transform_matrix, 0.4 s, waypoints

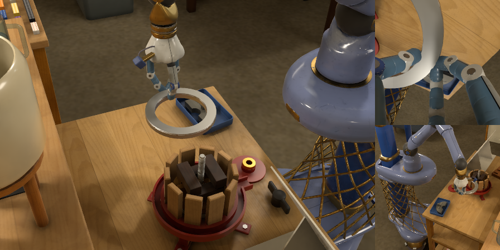R 528 -97 175, 0 8 -100, -1 -100 -8, 11, tips 0 -31 146, 5 1 147, -5 1 147. Base. Camera 851 703 843, -32 -66 -68, -91 41 3
matrix: 1.000 -0.011 0.003 0.528 -0.011 -0.997 0.083 -0.097 0.002 -0.083 -0.997 0.175; gripper: 0.011; thumb: 0.000 -0.031 0.146; index: 0.005 0.001 0.147; middle: -0.005 0.001 0.147
base: 0.000 0.000 0.000

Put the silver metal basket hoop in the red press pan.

matrix: 1.000 -0.019 0.000 0.546 -0.019 -0.996 0.082 0.024 -0.001 -0.082 -0.997 0.234; gripper: 0.031; thumb: 0.000 -0.006 0.135; index: -0.028 -0.016 0.117; middle: 0.028 -0.016 0.117
